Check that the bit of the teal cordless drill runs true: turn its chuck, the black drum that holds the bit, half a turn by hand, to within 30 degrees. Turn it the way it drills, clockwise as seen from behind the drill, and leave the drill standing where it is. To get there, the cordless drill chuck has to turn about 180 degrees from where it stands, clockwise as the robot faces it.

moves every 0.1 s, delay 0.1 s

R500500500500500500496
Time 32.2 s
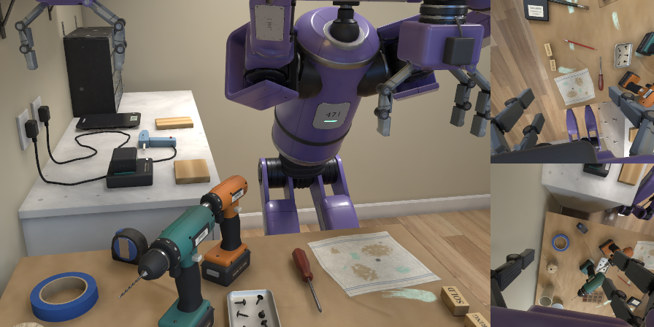C521 R432536454500600500599500515128e514493462 L572556425500600500401500485128e640508472

R503500497500497502500 L512500502
R507501492501492504493 L531500505
R513501487502486506500 L544500507
R517502483502482508496 L546500508
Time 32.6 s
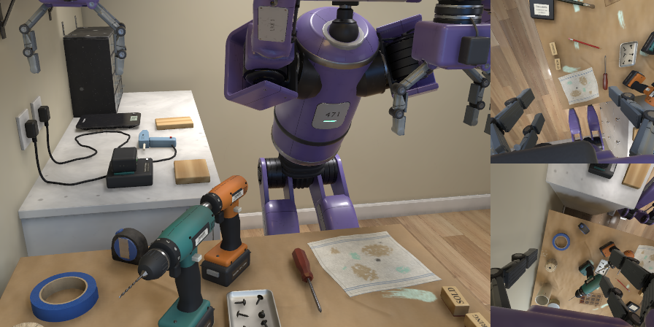C521 R433537452497600500598503521121e517494461 L578556426500600500401500485128e646508475

R518504480503480510500 L544500508e532501521
R518506479505478511497 L543500508
R519507479506477511500e537512500 L544499508
R520509479507477511496 L545501507
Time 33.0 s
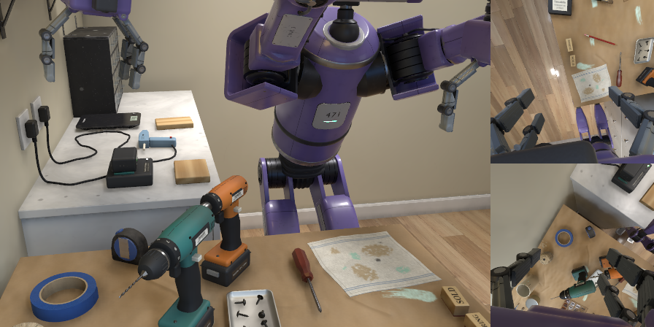C521 R441539442480598503583515554114e531498459 L601556429500600500401500485128e661510483

R521509479508477510500 L533500506
R520510478509478510497 L514500503
R518511478510478510500
R518512479510478510497
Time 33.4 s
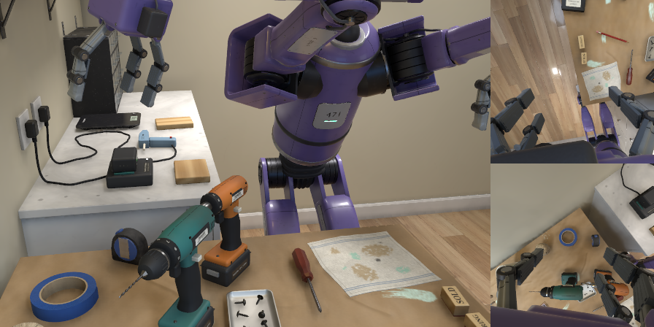C521 R450543433463593506556517581106e546506459 L612556431500600500401499485128e670512490

R520512480511479510500e530519506
R521512481513479510496
R519512480514480510500
R518513480514481509500
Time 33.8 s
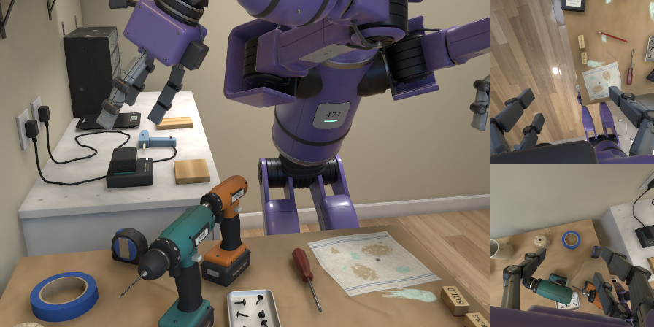C521 R459548424448585508524505597098e559515461 L612556431500600500401500485128e669512490

R514510485511486506500e515508507
R506504494e506488509
R500500500500499501500e500476510
Re497474510
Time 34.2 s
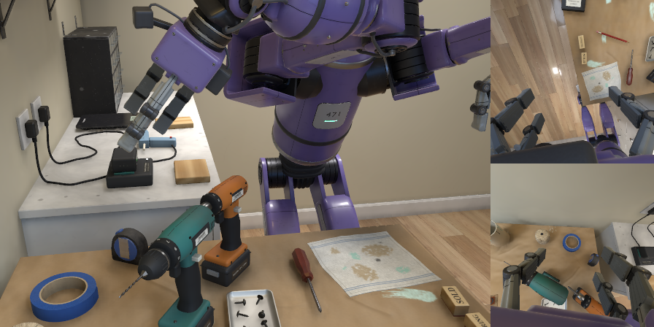C521 R463552419440579510508494599098e566518463 L612556431500600500401500485128e669512490

R503502497502497501497e499481509
R512508488509490505500
R515510485512487507500e511512502
R509507491508492504500e505502503
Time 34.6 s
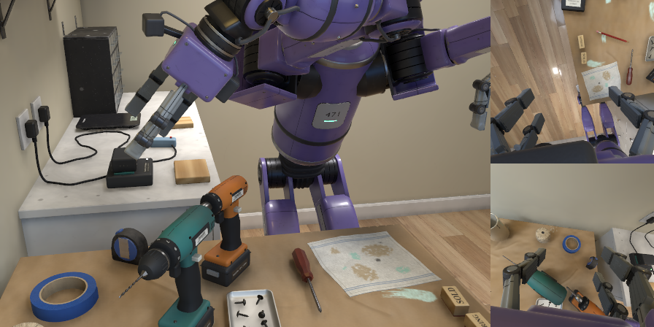C521 R466554416435575510499485599098e567512467 L612556431500600500401500485128e670512490

Re497486505
R501501499502498501496 L499499501
R509507491509491504500
R515512484513488506500
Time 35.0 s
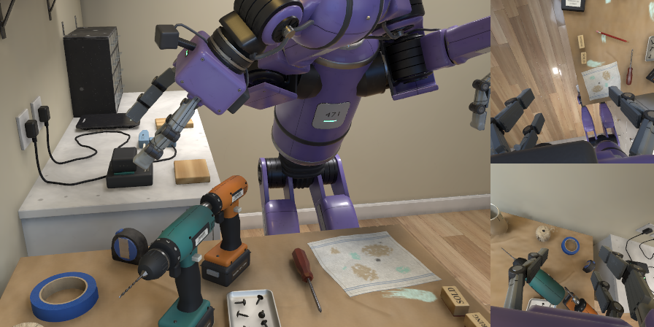C521 R467555414431572511492478597091e568511468 L611556431500600500401500485128e669512490

R510508489508492505500e504504501
Re497487504
R500500500502498500497
R508507492509493503500
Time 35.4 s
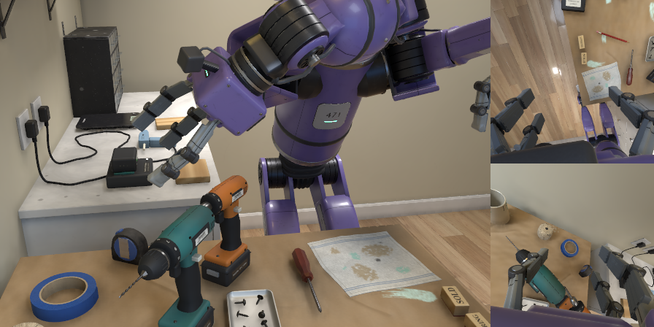C521 R471558409426567511484467593091e569513468 L612557430500600500401500485128e669512490

R516513483517488508496
R519517479520486509500e507524495
R518518481521486509497e502517494
R515516483521487509500e499515493
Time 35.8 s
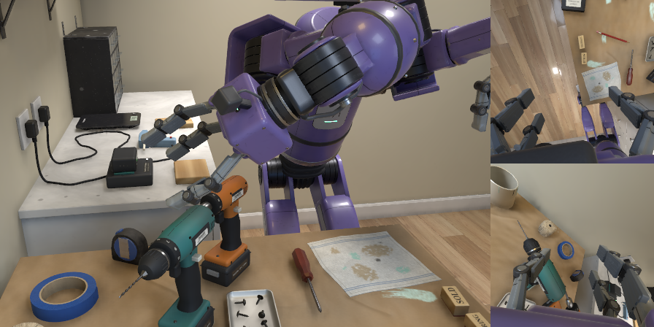C521 R477564402418556513473442577082e571520467 L612557430500600500401500485128e669512490

R516517482521488508496e498520491
R516519481522489508500e497524490
R515520481523490509500e494526488
R514520482523491508500e492530487
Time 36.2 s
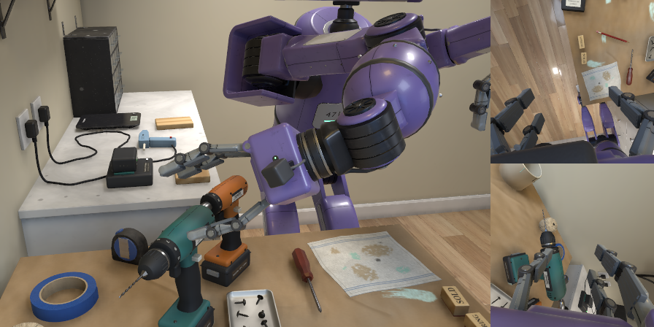C521 R484571395410542514470420551076e570528463 L612556431500600500401500485128e669512490

R513520482523492508500e492537488
R511522482524493508500e489543488
R508524484524494508500e486545488
R503523486522495508500e484542491
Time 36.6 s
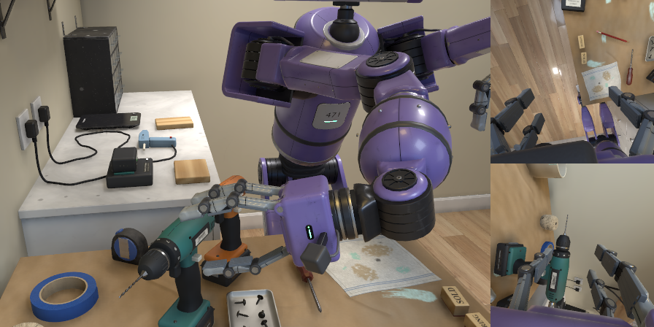C521 R490581386404524516478403510076e566544458 L612556431500600500401500485128e669512490

R498521490519496507500
R494515495515498505500
R493509499510499503500
R495505500505499502500
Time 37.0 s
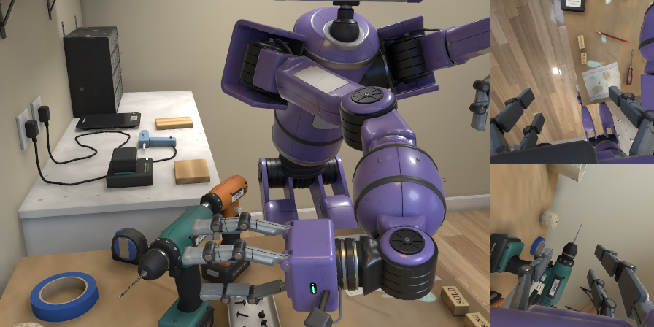C521 R489589382402511516486403482076e558559454 L612556431500600500401500485128e669512490

hold
R500500500
hold
R498501500501500501500
R489505500502499505500
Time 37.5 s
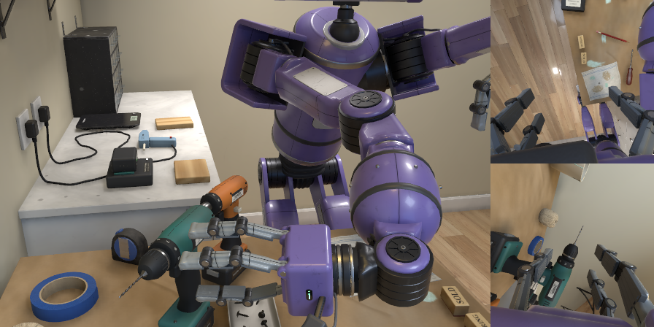C521 R488590383402509516488403480076e558561454 L612556431500600500401500485128e669512490

R479508500504499509500
R474507502505500512500
R474505503505500513491
R477502503504499511500
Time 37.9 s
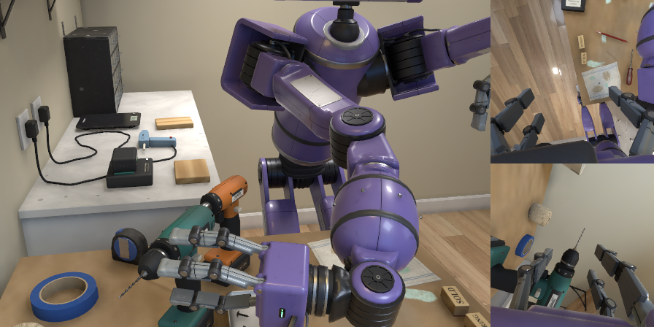C521 R479592383401494515502404473076e554568453 L612556431500600500401500485128e669512490

R481500502503499509481
R487499502502500506500
R491499501502500504500
hold
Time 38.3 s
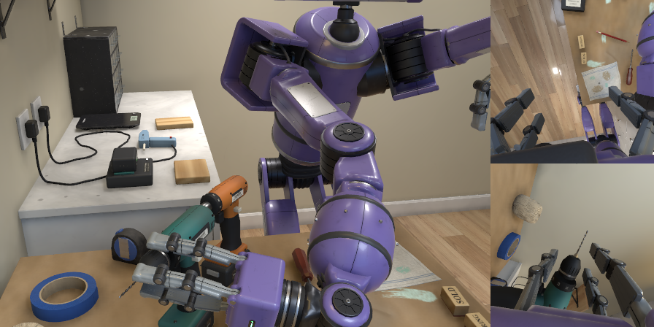C521 R471592384403482514513406469057e550575453 L612556431500600500401500485128e669512490

R499500501500500500500
R501500500500500500474
R500500500500500500500
hold
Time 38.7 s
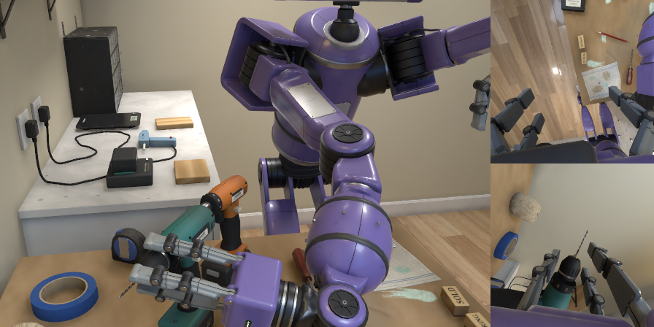C521 R471592385403481514514406468042e549576453 L612556431500600500401500485128e669512490

R500500500
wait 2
R500500500498500496500
R501499500496500491500e508481498
R501499500494500487500
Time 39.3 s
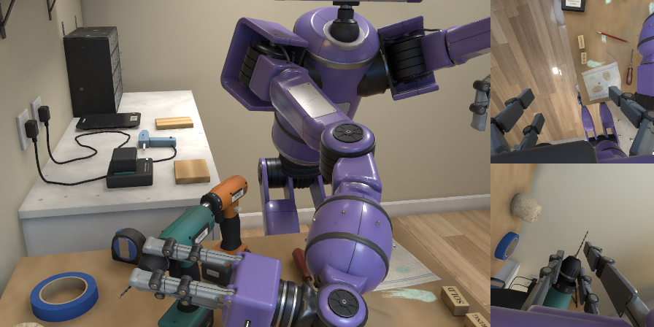C521 R471592385402483514512406469034e550575453 L612556431500600500401500485128e669512490

R501498500493500484500
R501498500493500483500
R501498500493500483500
R500498500493500483500
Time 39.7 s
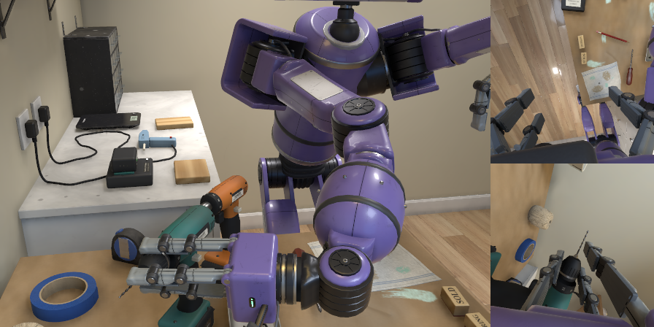C521 R471592385401507515490403479034e555562452 L612556431500600500401500485128e669512490

R500498500493500483500
R500498500493500483500e505471502
R500498500494500483500
R500498500494500483500e501474502
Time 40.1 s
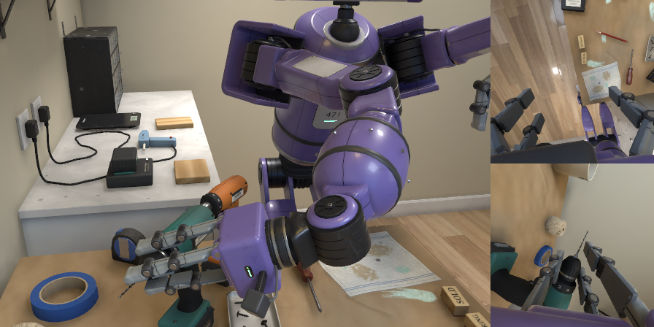C521 R471591384407535512464407490034e558548453 L612556431500600500401500485128e669512490

R500497500493500483500
R500497500493500483500e497471502
R499497500493500483500e495474501
R499497500494500483500
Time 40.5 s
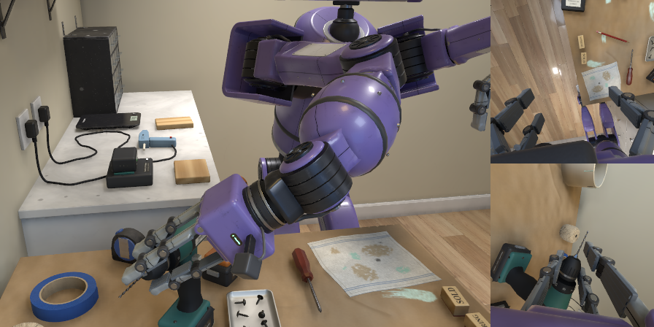C521 R471591384420559507441420500034e557535454 L612556431500600500401500485128e669512490

R499497501494500483500e490472502
R499497501493500483500e491477502
R499497501493500483500e491482501
R499498501494500483500e489483501
